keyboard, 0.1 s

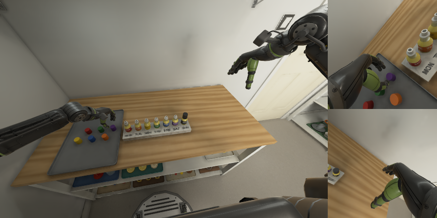R 319 240 419, 0 100 0, -15 0 99, 96, tips 15 -12 123, 21 106 124, 4 106 125, -13 107 122, -28 104 102. L -313 507 390, 0 100 0, -20 0 -98, 38, tips 15 -20 124, 24 -73 125, 6 -73 125, -10 -40 66, -21 -39 59. Base. Camera 1360, 0 71 70, 100 0 0

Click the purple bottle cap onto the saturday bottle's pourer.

L> f8 s1 x1
